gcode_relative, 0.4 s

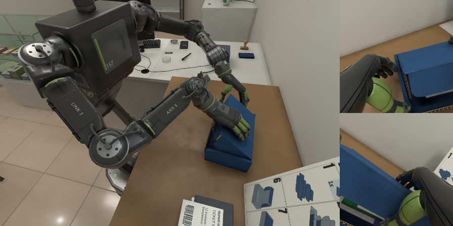R 557 2 109, 21 2 -98, 97 11 21, 90, tips 15 -5 124, 21 101 126, 4 99 125, -13 96 121, -27 96 106. L 532 158 88, 6 -43 -90, -97 -22 4, 69, tips 16 -5 124, 21 -88 125, 4 -88 125, -13 -89 122, -27 -90 109. Base. Camera 570 -425 609, -36 59 -72, 88 47 -6

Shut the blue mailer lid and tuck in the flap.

T1 G91 G1 X-5.0 Y-0.5 Z-2.8 A-0.5 B4.9 C0.1 S77.9
T1 M100 (thumb) -0.7 -1.4 -0.4
T1 M100 (index) 0.0 0.9 -0.4
T1 M100 (middle) -0.2 1.0 -0.3
T2 G91 G1 X0.0 Y0.0 Z0.0 A0.0 B0.0 C0.0 S65.9
T2 M100 (thumb) -1.5 -0.7 -0.2
